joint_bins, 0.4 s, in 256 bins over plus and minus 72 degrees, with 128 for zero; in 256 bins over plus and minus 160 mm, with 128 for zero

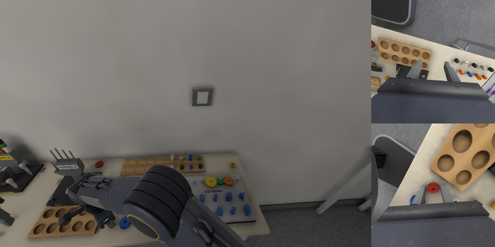R joints -65 69 -10 70 0 60 111, 324 262 15, -1 0 -100, 78 62 0, 37. L joints 55 4 8 94 -15 68 -34, 286 534 151, 0 0 -100, -15 99 0, 57. Torso joints 410. Base. Camera 58 -5 658, 79 -8 -60, -9 -100 0

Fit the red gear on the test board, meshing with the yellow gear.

128 127 128 128 128 129 128 2 128 128 128 128 128 128 128 132 128 128 128 128
